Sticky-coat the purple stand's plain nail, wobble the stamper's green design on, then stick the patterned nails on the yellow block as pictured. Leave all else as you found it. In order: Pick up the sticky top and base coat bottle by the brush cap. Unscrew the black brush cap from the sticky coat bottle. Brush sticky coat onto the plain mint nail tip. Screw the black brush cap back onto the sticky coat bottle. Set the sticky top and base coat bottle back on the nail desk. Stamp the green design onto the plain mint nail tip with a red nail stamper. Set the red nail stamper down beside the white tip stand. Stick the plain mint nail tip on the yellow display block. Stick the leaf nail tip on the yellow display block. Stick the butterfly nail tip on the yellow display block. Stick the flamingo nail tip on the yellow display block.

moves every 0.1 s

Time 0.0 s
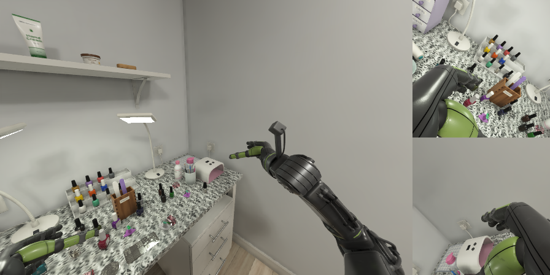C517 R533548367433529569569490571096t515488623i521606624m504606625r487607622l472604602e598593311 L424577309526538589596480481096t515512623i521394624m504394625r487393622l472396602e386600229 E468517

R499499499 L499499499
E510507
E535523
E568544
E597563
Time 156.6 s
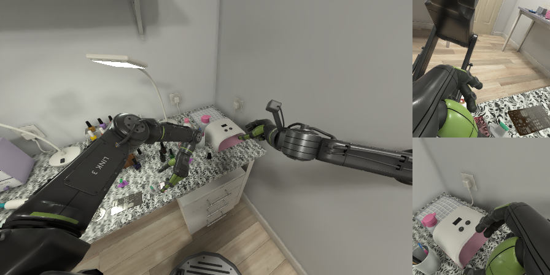C542 R538584352439564546560500580054t515512625i524581626m506582625r490541566l478539559e620552274 L455627325423556469465504594065t515506625i519401626m505450598r490459566l478460559e447560319 E507542

Li498493498m501507478
Li497497499
Lt500501500m501500496
hold
Ri500501500
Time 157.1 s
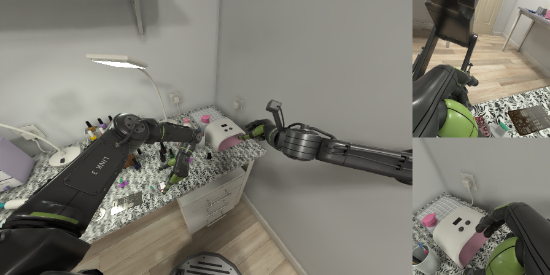C542 R538584352439564546560500580054t515512625i524581626m506582625r490541566l478539559e620552274 L455627325423556469465504594072t515512623i515394624m506457575r490459566l478460559e447560319 E507542

Rt516506501i501510499m500504501r500499501
Rt543530493i502529494m500517502r499500517l501499506
Rt553553477i502547484m500543497r496527548l496508530
Rt536568460i502548475m499556484r493579545l486543544
Rt500565455i501528482m498545480r493597514l479575523
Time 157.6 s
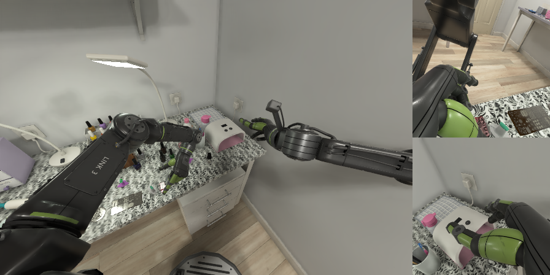C542 R538584352439564546560500580050t572561604i526628611m506624623r486568616l475549592e620552274 L455627325423556469465504594072t515512623i515394624m506457574r490459566l478460559e447560319 E507542

Ri500511490r496575483l485573494
Rt489517488i500506494m499510491r500524488l495536487
Rt495503499i501500500m500498502r501504497l500511491
Rt495493510i502489510m500451520r502472516l501495504
Rt488485516i503482515m501403499r505422507l507458514
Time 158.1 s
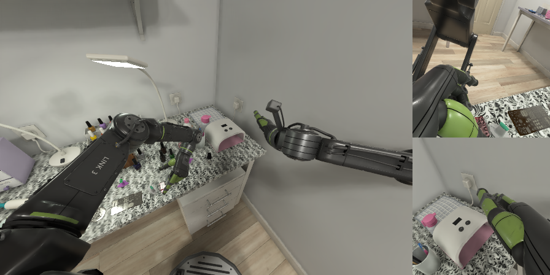C542 R538584352439564546560500580022t558600579i527638603m504635617r484631609l460617591e620552274 L455627325423556469465504594072t515512623i515394624m506457574r490459566l478460559e447560319 E507542

Rt479480516i502478516m501405457r506404467l516424493
Rt480484511i501484510m500445442r505434441l516431461
Rt485493503i500489506r502479450l517467453
Rt494498499i499492503m500499488l505496471
Rt498498499m500500493l500500493
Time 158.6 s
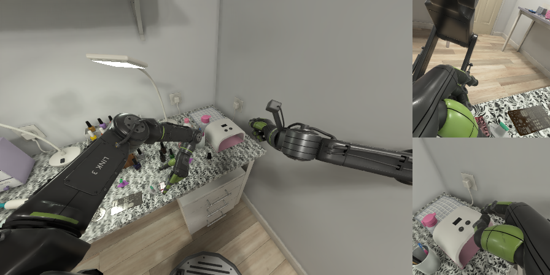C542 R538584352439564546560500580000t533580595i529613620m505539569r490537561l478537558e620552274 L455627325423556469465504594072t515512623i515394624m506457574r490459566l478460559e447560319 E507542

R496501499499499501500t500497501m500501495r500500498l500500497 L499499497501498500500t500493502i500506502
R478514500493496504500t500498501r500500498l500500498 L499500484504489501500t500487502i500512502e474500499
R459529502487492507500 L498500469507478503500t500487501e451497496
R449535502485491508500 L496500464509473503500t500490500i500511497e442495492
R448535502486491507500 L497500465509471503500i500510491e442496487
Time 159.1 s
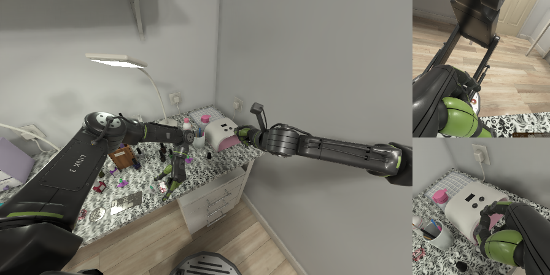C542 R526593352431565532553516583000t533578595i529610621m505540564r490537559l478537555e612556283 L455627316430556457446496584054t515500625i515406626m506457574r490459566l478460559e429558318 E507542

R450536501486492507500 L500500470509471503500i500513483e444500482
R451535501486492507500 L501499477509471503500t500500497i501511485e448500479
R451536500486492507500 L502500485509471504500t501496493i502510491
R451536501486492508500 L503499492509471504500t501490485i501509498
R452536502486492508500 L504499499509472503500t501490484i501505500
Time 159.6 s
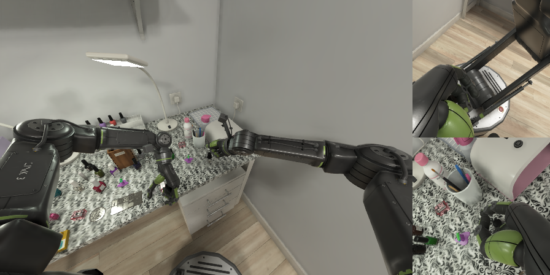C542 R498613352419559502535545582000t533578595i528610621m505540564r490537559l478537555e593566297 L457628302455563436412479542036t516492621i517426608m506457574r490459566l478460559e404556307 E507542

R456536501486492508500e459520515 L504500503509472503500t500490488i500503500e472491480
R470533500491494505500 L505500506509472503500t501490495e476490481
R486529499496498502500 L506500508509473503500t499500501i500502500
R497518498 L506500510510473503500t500499500i501505499m500500498r500500499l501500499
L507500511510472504500t500498499i500501500m500499500r500500501l501500500
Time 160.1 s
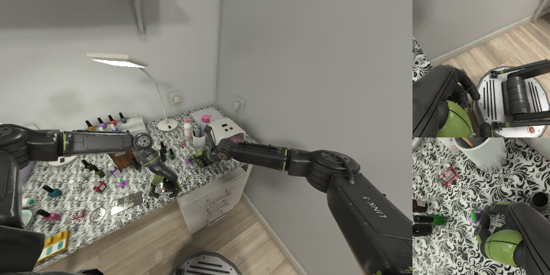C542 R481632352415550484522562575000t533578595i528610621m505540564r490537559l478537555e580575300 L461629306490574434406471482021t516481608i517432608m506457574r490459565l478460559e390552295 E507542

R502499500501500500500 L507500513509472504500t501496498i500499500m500500501e484500482
R501499499 L507500516509472503500t501496499m500500501
L507501518509472503500
L507500521510472504500e494498492
L508500524509472504500e497503496
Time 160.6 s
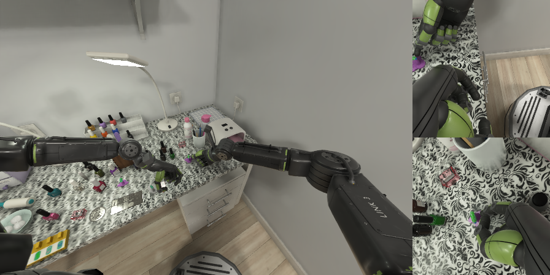C542 R481631352415550484522561576000t533578595i528610621m505540564r490537559l478537555e580575301 L465630315514584447428472437017t517476606i517431608m506456574r490459566l479460559e384550288 E507542

L509500527509472504500e499507500
L509501531509472504500e504511506
L510500538510472503500e509509513
Re499500500 L511501546510472503500e518509521
Re499500500 L512500554510471504500e525510527
